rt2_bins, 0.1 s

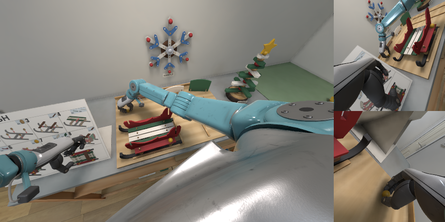R 621 -91 32, 16 -7 -99, 40 92 0, 16, tips 15 31 124, 24 62 126, 6 62 125. L 398 157 166, 0 -1 -100, -70 71 0, 27, tips 16 -18 107, 16 -76 108, 6 -43 74. Base. Head -35 52. Camera 111 -43 594, 51 -35 -79, -57 -82 0

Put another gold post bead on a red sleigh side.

0 127 128 140 128 128 128 252 128 128 128 128 128 128 128 128 128 128 128 128 128 128 128 184 128 128 128 128 128 128 128 128 128 128 128 128 128 128
